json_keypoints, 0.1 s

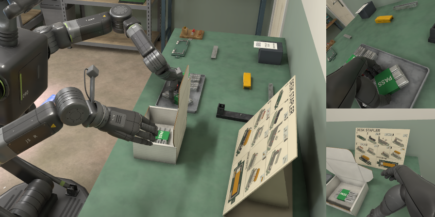R 565 -235 229, 0 64 -77, 100 0 0, 96, tips 15 -12 123, 21 106 124, 4 106 125, -13 107 122, -28 104 102. L 600 278 22, 9 -5 -99, -49 -87 0, 53, tips 16 -12 125, 21 -80 125, 4 -80 125, -13 -80 122, -27 -78 110. Base. Camera 819 -1027 845, -18 81 -56, 98 22 1
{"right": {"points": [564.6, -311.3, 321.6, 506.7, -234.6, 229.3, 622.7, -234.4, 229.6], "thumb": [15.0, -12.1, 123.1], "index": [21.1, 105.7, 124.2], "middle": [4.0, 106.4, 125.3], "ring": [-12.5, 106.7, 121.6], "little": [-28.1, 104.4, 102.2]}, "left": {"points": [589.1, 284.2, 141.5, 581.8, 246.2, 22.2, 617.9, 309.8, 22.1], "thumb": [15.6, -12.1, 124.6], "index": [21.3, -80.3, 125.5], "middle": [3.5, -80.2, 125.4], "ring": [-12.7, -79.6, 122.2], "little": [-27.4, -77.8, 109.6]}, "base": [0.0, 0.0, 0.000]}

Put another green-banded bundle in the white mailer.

{"right": {"points": [564.6, -311.1, 321.6, 506.8, -234.5, 229.2, 622.8, -234.4, 229.5], "thumb": [14.9, -12.0, 123.1], "index": [21.1, 105.6, 124.3], "middle": [3.9, 106.3, 125.3], "ring": [-12.6, 106.7, 121.6], "little": [-28.2, 104.3, 102.2]}, "left": {"points": [589.1, 284.1, 141.7, 586.0, 253.4, 22.3, 613.7, 302.3, 22.3], "thumb": [16.7, -38.0, 119.6], "index": [20.3, -68.3, 123.5], "middle": [4.5, -74.2, 124.4], "ring": [-12.7, -77.5, 121.2], "little": [-27.3, -78.4, 108.8]}, "base": [-0.1, -0.1, 0.000]}
